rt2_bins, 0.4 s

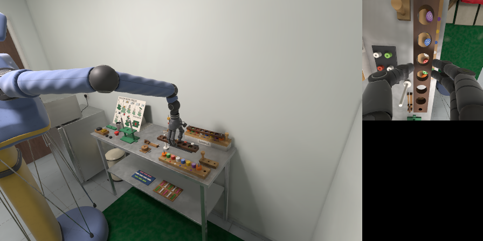R 806 -597 1022, -2 1 -100, -96 -27 1, 40, tips 0 -31 176, 15 31 178, -15 31 178. Base. Camera 196 -1515 1702, 53 73 -43, 79 -61 -8

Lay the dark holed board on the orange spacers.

0 123 103 93 128 128 128 213 128 128 128 128 128 128 128 128 128 128 128 128
